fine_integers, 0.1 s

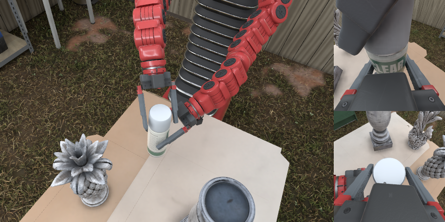R 823 94 965, 51 47 -72, 67 -74 0, 78. L 826 79 872, 78 -47 -40, -52 -86 0, 65. Camera 1201 259 1544, -57 -23 -79, -46 88 8
82321,9357,96518,-25055,-9722,-10142,7755,82571,7887,87222,23188,-6464,15184,6476

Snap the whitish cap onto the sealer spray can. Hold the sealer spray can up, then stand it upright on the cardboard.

82269,9321,96502,-25089,-9721,-10080,8000,82547,7849,87301,23176,-6467,15197,5483
